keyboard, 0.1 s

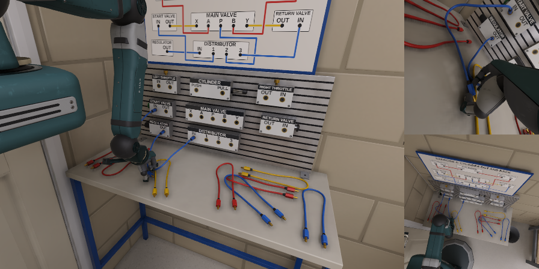R -180 467 684, 14 99 10, 15 -12 98, 11, tips 18 28 106, 18 65 107, 7 43 73. Camera 466, 1 39 92, 100 -2 0

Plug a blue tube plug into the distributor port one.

-
